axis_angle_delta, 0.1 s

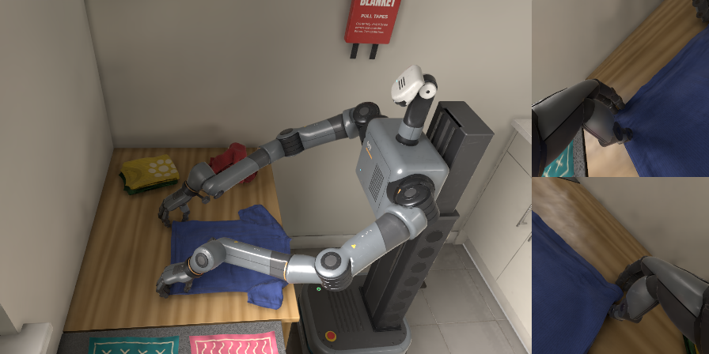R 773 -110 20, 1 1 -100, 99 17 1, 40, tips 17 18 124, 26 75 125, 6 75 124, -15 75 121. L 758 179 19, 1 0 -100, -99 17 -1, 40, tips 17 -19 123, 26 -75 125, 6 -75 125, -15 -75 121. Base. Camera 659 967 1156, -14 -75 -65, -99 12 8

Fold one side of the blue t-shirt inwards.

right position: 0.2 0.0 0.7; rotation: -0.52 -0.86 0.01 0.3; gripper: 4.0; thumb: 0.0 0.0 0.0; index: 0.0 0.0 0.0; middle: 0.0 0.0 0.0; ring: 0.0 0.0 0.0
left position: 0.3 0.1 0.7; gripper: 4.0; thumb: 0.0 0.0 0.1; index: 0.0 0.0 0.1; middle: 0.0 0.0 0.0; ring: 0.0 0.0 -0.1
base: 0.0 0.0 0.0
